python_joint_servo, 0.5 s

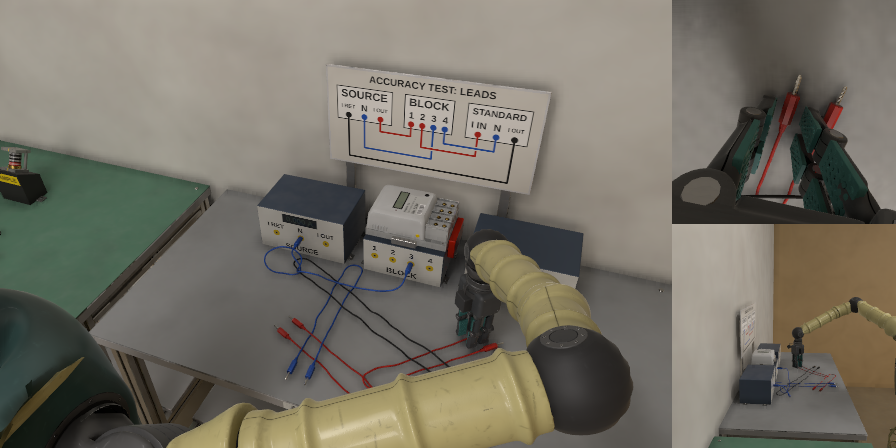R joints 126 60 34 98 -74 -65 68, 718 -498 23, -1 1 -100, -67 -74 0, 27. Torso joints 641. Base. Camera -143 -604 975, 71 35 -61, 42 -91 -4
arm.servo_j([2.205, 1.051, 0.592, 1.719, -1.298, -1.139, 1.195])
arm.gripper.move(0.027)
torso.move(0.641)
base.move(0.000, 0.000, 0.000)

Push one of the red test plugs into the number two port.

arm.servo_j([2.197, 1.048, 0.587, 1.719, -1.302, -1.125, 1.197])
